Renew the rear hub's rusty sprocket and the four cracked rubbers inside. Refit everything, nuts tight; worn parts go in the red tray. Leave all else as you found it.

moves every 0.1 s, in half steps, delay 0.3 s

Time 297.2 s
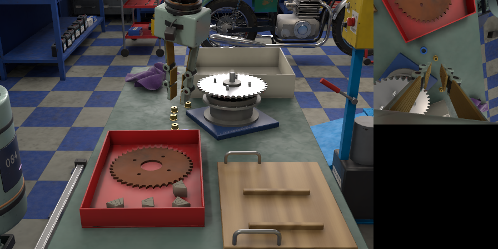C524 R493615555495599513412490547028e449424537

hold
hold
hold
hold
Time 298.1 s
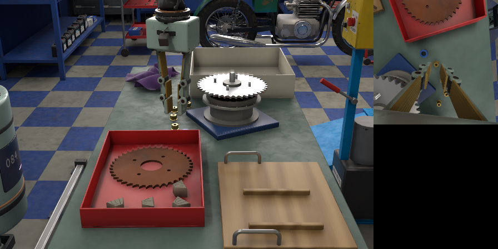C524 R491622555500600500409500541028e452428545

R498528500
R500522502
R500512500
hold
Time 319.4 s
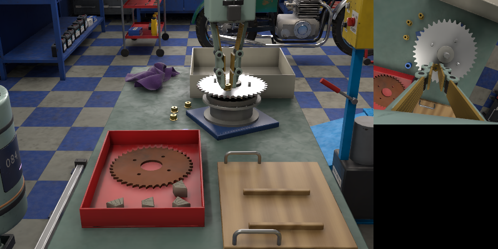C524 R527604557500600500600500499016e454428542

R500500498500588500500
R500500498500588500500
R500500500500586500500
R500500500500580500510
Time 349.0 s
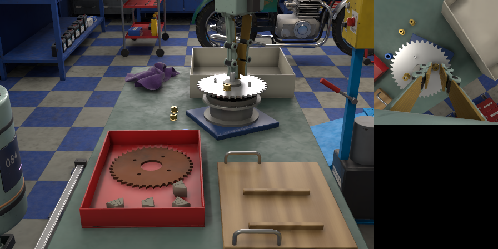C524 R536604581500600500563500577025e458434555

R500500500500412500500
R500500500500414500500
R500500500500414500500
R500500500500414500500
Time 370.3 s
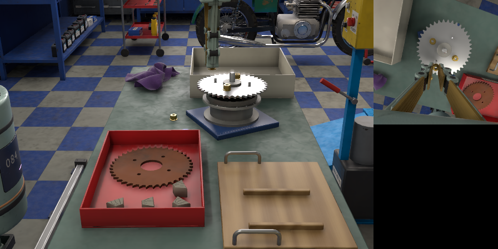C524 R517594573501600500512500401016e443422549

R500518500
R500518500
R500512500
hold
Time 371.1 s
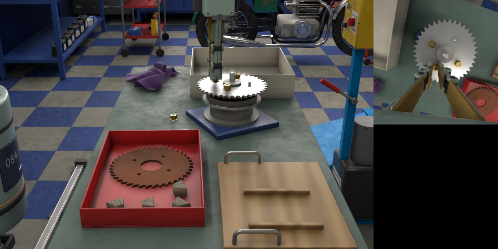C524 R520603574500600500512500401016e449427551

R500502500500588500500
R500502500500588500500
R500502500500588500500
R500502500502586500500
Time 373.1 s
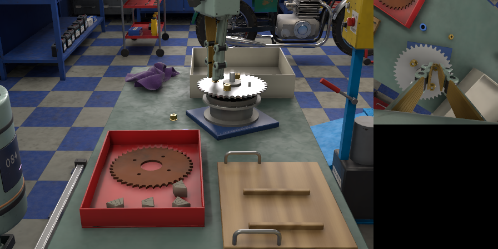C524 R520603574501600500463500593016e449427551

R500502500502586500500
R500502500500586500500
R500502500500588500500
R500502500502588500500
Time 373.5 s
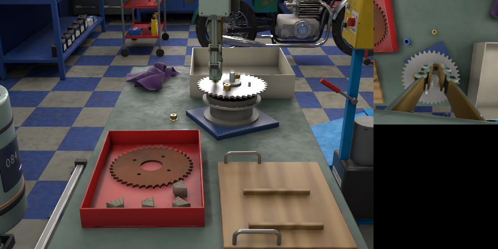C524 R520603574500600500524500597016e449427551

R500502500502586500500
R500502500500586500500
R500502500500586500500
R500502500500588500500
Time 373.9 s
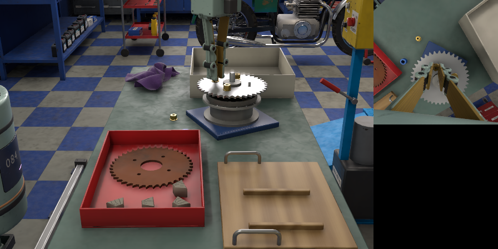C524 R520604574500600500577500564016e449427551

R500502500502588500500
R500502500500588500500
R500502500500586500500
R500502500500586500500
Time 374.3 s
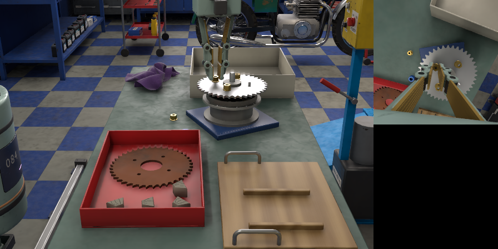C524 R520604574500600500600500500016e449427551

R500502500500586500500
R500502500500588500500
R500502500500578500510
R500502500500546500509
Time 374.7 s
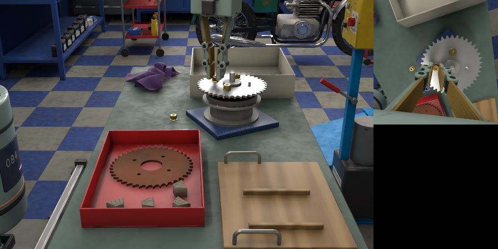C524 R520604574500600500585500448016e449427551

hold
hold
hold
hold
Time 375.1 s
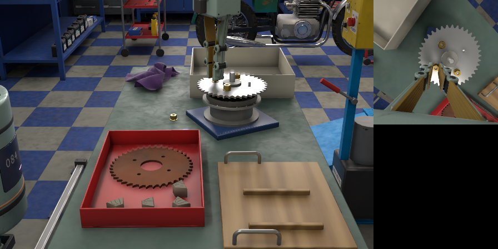C524 R520604573500600500548500412025e450427551

R500500500500466500500
R500500500500432500500
R500500500500414500500
R500500500500412500500
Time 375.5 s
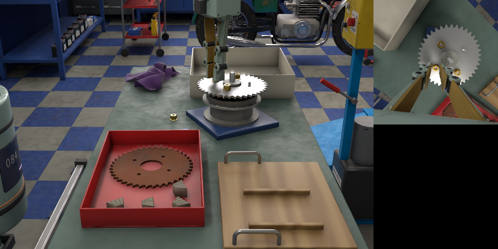C524 R520604574500600500555500417025e450427551

R500500500500412500500
R500500500500412500500
R500500500500414500500
R500500500500414500500
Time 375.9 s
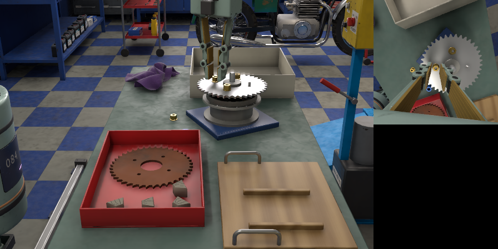C524 R520604574500600500593500464025e450427551

R500500500500414500500
R500500500500414500500
R500500500500414500500
R500500500500414500500
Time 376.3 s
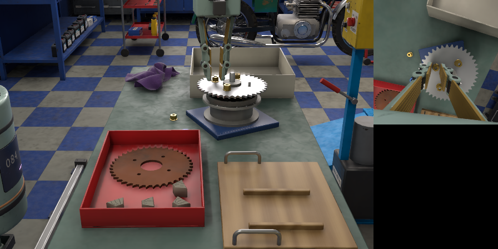C524 R520604574500600500597500525025e450427551

R500500500500414500500
R500500500500412500500
R500500500500412500500
R500500500500414500500
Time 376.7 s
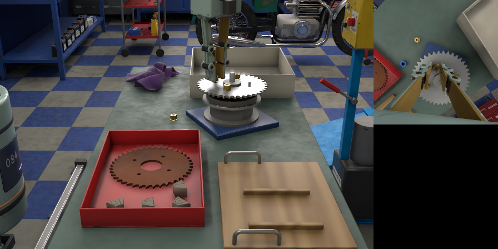C524 R520604574500600500570500572025e450427551

R500500500500414500500
R500500500500414500500
R500500500498412500500
R500500500498414500500
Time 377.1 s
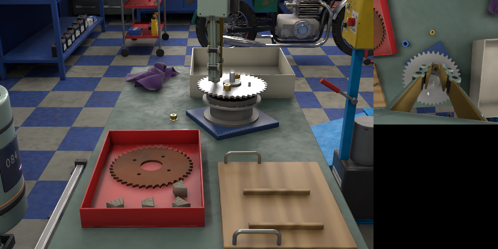C524 R520604574500600500515500599025e450427551

R500500500500414500500
R502500500500414500500
R500500500500414500500
R500500502500412500500
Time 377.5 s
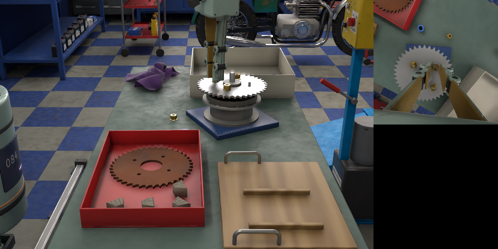C524 R520604574500600500455500589025e450427551

R500500500500412500500
R500500500500414500500
R500500500500420500484
R500500500500448500500
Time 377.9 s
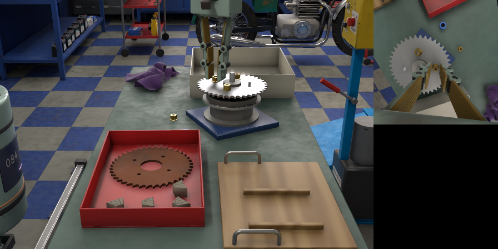C524 R520604574500600500411500546025e450427551

hold
hold
hold
hold
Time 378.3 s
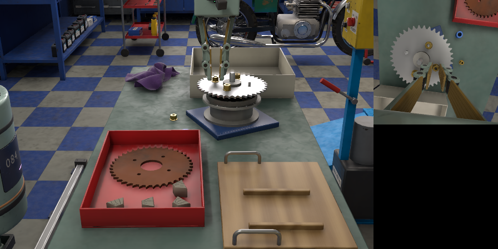C524 R520604574500600500400500501016e450427551

R500500500500506500493
R500500500500534500500
R500500500500566500500
R500500500500584500500
R500500500500586500500
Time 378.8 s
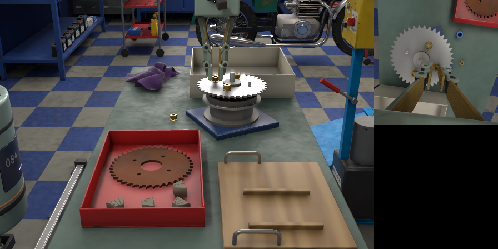C524 R520604574500600500400500505016e450427551

R500500500500586500500
R500500500500586500500
R500500500500588500500
R500500500500588500500
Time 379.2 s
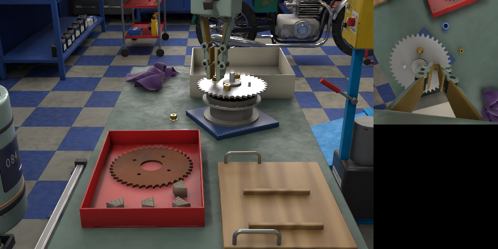C524 R520604574500600500415500553016e450427551

R500500500500588500500
R500500500500586500500
R500500500500586500500
R500500500500586500500
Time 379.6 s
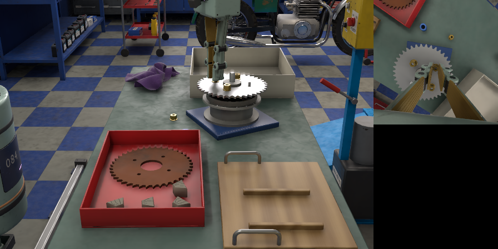C524 R520604574500600500462500593016e450427551

R500500500500586500500
R500500500500586500500
R500500500500588500500
R500500500500586500500
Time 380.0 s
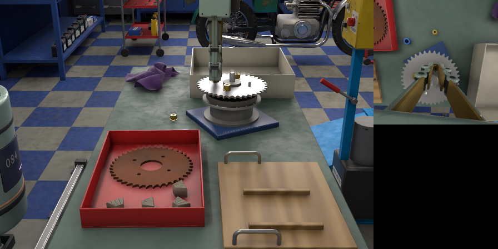C524 R520604574500600500522500597016e450427551

R500500500500586500500
R500500500500588500500
R500500500500588500500
R500500500500586500500
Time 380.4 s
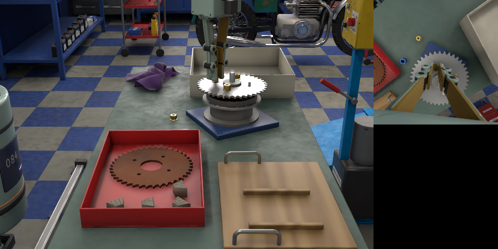C524 R520604574500600500580500561016e450427551

R500500500500586500500
R500502500500586500500
R500502500500586500500
R500502500500586500500
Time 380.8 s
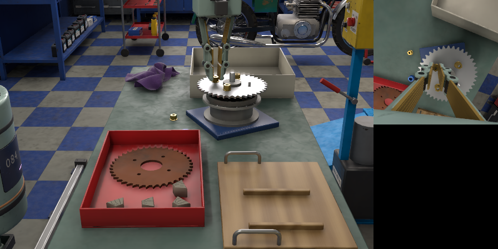C524 R520604574500600500600500503016e450427551

R500502500500586500500
R500502500500588500500
R500502500500582500510
R500502500500552500509
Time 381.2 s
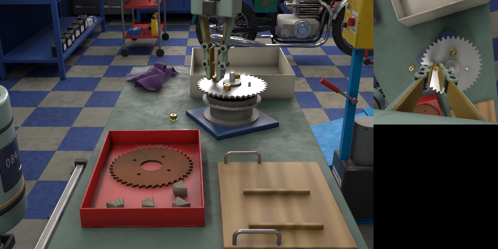C524 R520604574500600500583500444016e450427551

R500500500500520500500
hold
R500500500500494500500
R500500500500464500500
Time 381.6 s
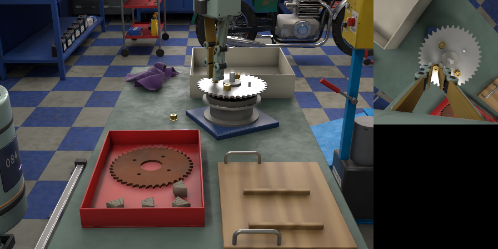C524 R520604574500600500549500413025e450427551

R500500500500432500500
R500500500500416500500
R500500500500412500500
R500500500500414500500
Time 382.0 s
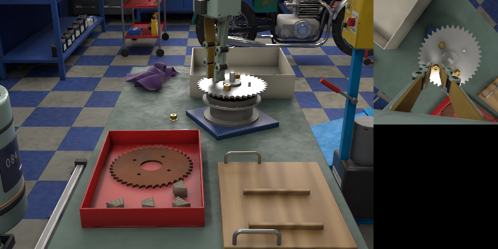C524 R520604574500600500562500421025e450427551

R500498500500414500500
R500500500500414500500
R500500500500414500500
R500500500500412500500
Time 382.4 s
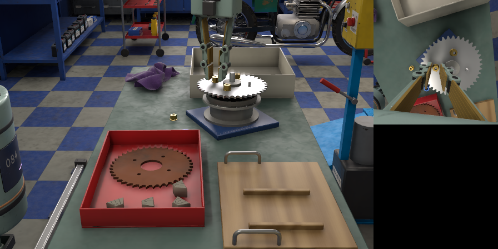C524 R520604574500600500596500472025e450427551

R500500500500412500500
R500500500500414500500
R500500500500414500500
R500500500500414500500
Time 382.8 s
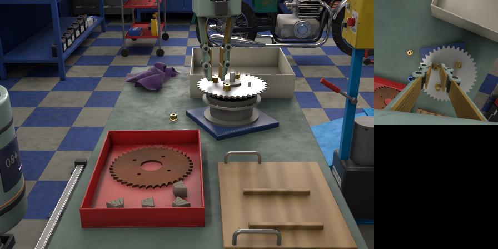C524 R520604574500600500594500533025e450427551

R500500500500414500500
R500500500500414500500
R500500500500412500500
R500500500500414500500
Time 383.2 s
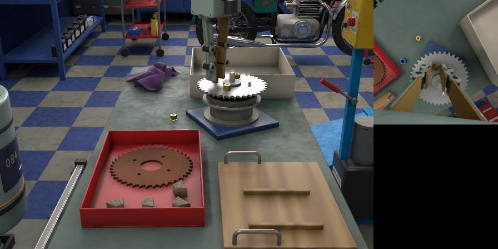C524 R520604574500600500558500582025e450427551

R500500500500414500500
R500500500500414500500
R500500500500412500500
R500500500500412500500
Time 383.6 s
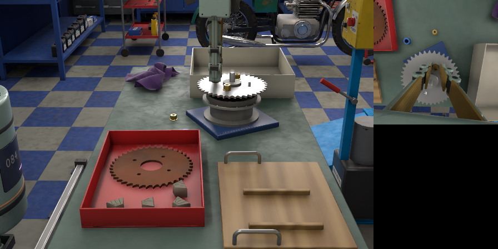C524 R520604574500600500500500600025e450427551

R500500500500414500500
R500500500500414500500
R500500500500414500500
R500498500500414500500
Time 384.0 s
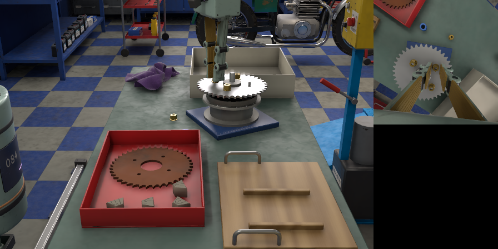C524 R520604574500600500441500581025e450427551

R500500500500414500500
R500500500500418500484
R500500500500448500500
R500500500500480500500
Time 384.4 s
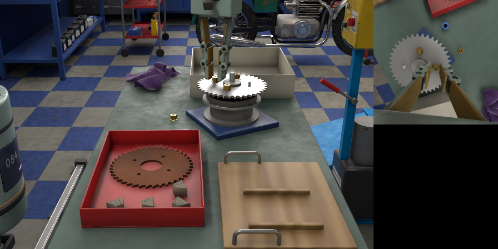C524 R520604574500600500408500539025e450427551

hold
hold
hold
R500500500500500500493
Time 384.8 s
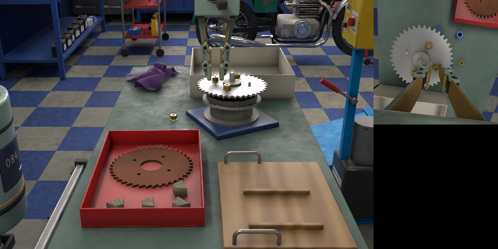C524 R520604574500600500400500501016e450427551

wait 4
R500500500500534500500
R500500500500568500500
R500500500500586500500
R500500500500586500500
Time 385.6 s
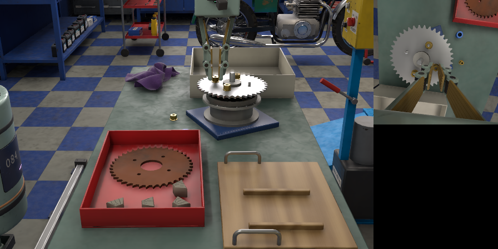C524 R520604574500600500400500509016e450427551

R500500500500588500500
R500500500500588500500
R500500500500588500500
R500500500500586500500
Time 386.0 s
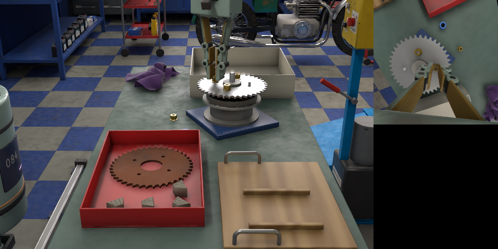C524 R520604574500600500424500565016e450427551

R500500500500586500500
R500500500500586500500
R500500500500586500500
R500500500500586500500
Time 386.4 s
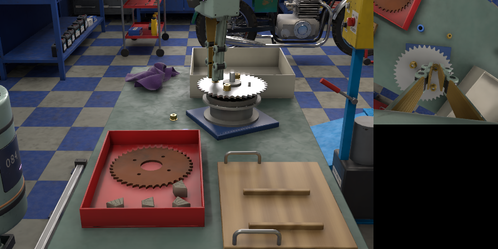C524 R520604574500600500477500597016e450427551

R500500500500588500500
R500500500500588500500
R500500500500588500500
R500500500500586500500
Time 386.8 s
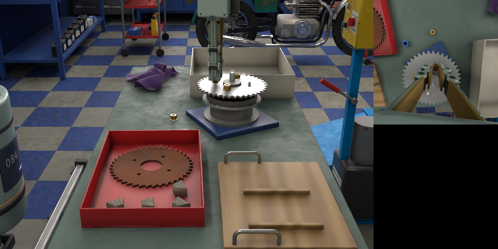C524 R520604574500600500537500593016e450427551

R500500500500586500500
R500500500500586500500
R500500500500586500500
R500500500500586500500
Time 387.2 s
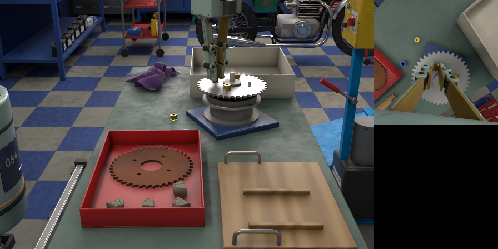C524 R520604574500600500584500554016e450427551

R500500500500588500500
R500500500500586500500
R500500500500586500500
R500500500500586500500
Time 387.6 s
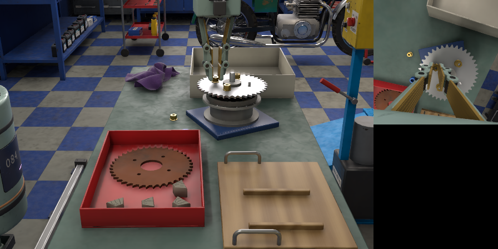C524 R520604574500600500600500495016e450427551

R500500500500588500500
R500500500500588500500
R500500500500580500510
R500500500500552498509
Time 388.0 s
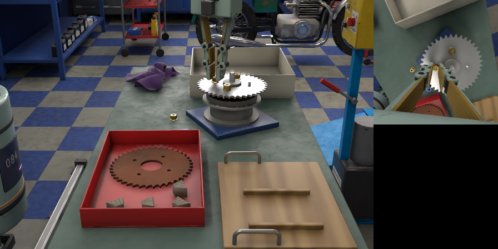C524 R520604574500600500578500438016e450427551

hold
R500500500500502500500
R500500500500494500500
R500502500500466500500
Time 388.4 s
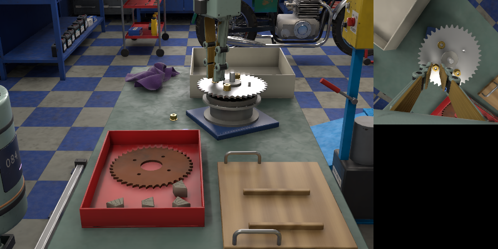C524 R520604574500600500549500413025e450427551

R500500500500434500500
R500500500500416500500
R500500500500412500500
R500500500500412500500
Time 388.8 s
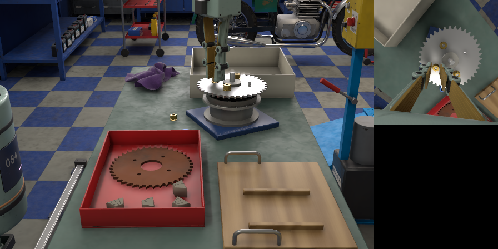C524 R520604574500600500567500426025e450427551

R500500500500412500500
R500500500500412500500
R500498500500414500500
R500500500500414500500
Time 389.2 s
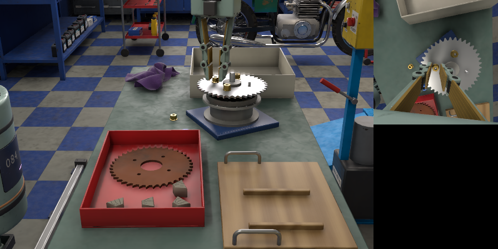C524 R520604574501600500596499472025e450427551

R500500500500412500500
R500500500500412500500
R500500500498412500500
R500500500498414500500
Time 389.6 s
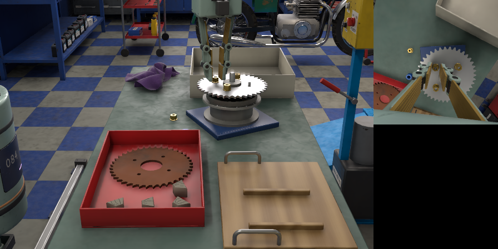C524 R520604574501600500591499541025e450427551

R500500500500414500500
R500500500500414500500
R500500498500412500500
R500500500500412500500
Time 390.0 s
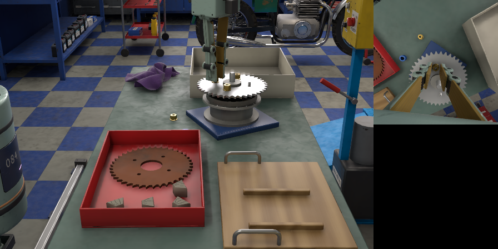C524 R520604574500600500551500586025e450427551

R500500500500414500500
R500500500500414500500
R500500500500412500500
R500500500498414500500
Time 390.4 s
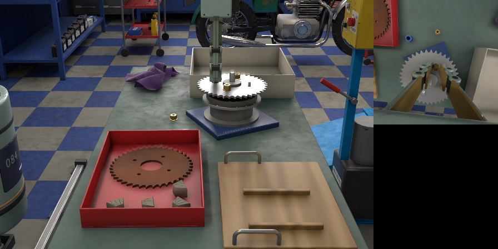C524 R520604574500600500491500600025e450427551

R500500500498414500500
R500498500500414500500
R500500500500412500500
R500500500500412500500
